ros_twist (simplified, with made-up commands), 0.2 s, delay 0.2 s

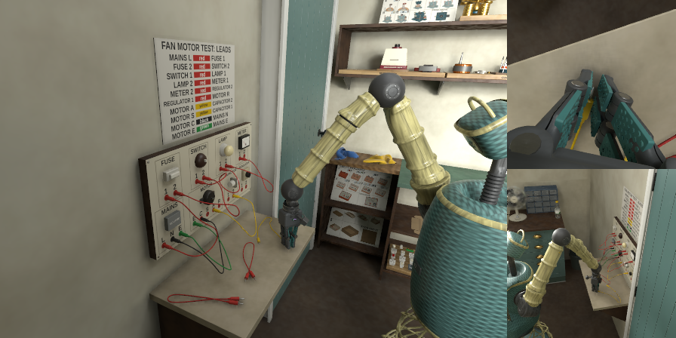R 640 -142 799, 0 2 -100, 79 61 2, 11. Base. Camera 617 921 1500, 15 -93 -34, -99 -17 2

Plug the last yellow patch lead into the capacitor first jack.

twist: {linear: {x: -0.013, y: -0.015, z: 0.237}, angular: {x: -0.03, y: 0.03, z: 0.09}}
gripper: {position: 0.000}
cmd_vel: {linear: {x: 0.000, y: 0.000}, angular: {z: 0.00}}
